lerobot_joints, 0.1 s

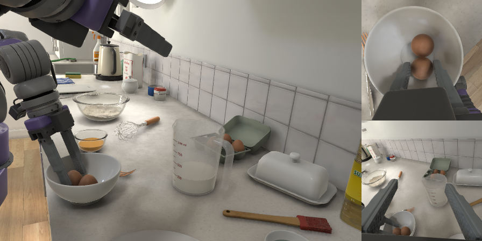R joints 18 6 91 75 96 102, 462 -89 348, 17 95 -27, 91 -25 -33, 80. L joints -32 -16 119 -16 69 25, 296 37 55, 33 4 -94, -16 -98 -9, 36. Torso joints 300. Camera 579 -457 359, -13 94 -31, 99 15 6
{"right_j1.pos": 17.8, "right_j2.pos": 5.7, "right_j3.pos": 91.5, "right_j4.pos": 75.4, "right_j5.pos": 95.8, "right_j6.pos": 101.5, "right_grip.pos": 100, "left_j1.pos": -31.5, "left_j2.pos": -15.8, "left_j3.pos": 119.2, "left_j4.pos": -16.4, "left_j5.pos": 68.9, "left_j6.pos": 24.8, "left_grip.pos": 45, "t1.pos": 299.6}

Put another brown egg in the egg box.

{"right_j1.pos": 17.8, "right_j2.pos": 5.7, "right_j3.pos": 91.5, "right_j4.pos": 75.4, "right_j5.pos": 95.8, "right_j6.pos": 101.5, "right_grip.pos": 100, "left_j1.pos": -31.7, "left_j2.pos": -16.3, "left_j3.pos": 118.3, "left_j4.pos": -16.4, "left_j5.pos": 68.9, "left_j6.pos": 25.0, "left_grip.pos": 43, "t1.pos": 299.6}
